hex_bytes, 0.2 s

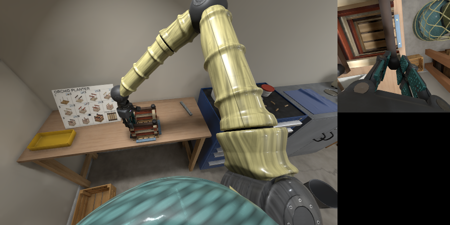R -243 602 487, 0 100 0, -28 0 -96, 27. Base. Head -27 46. Camera 780, 0 72 69, 100 0 0

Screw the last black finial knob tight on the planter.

80B7FD8017FD7F7D29FFF800800800800800
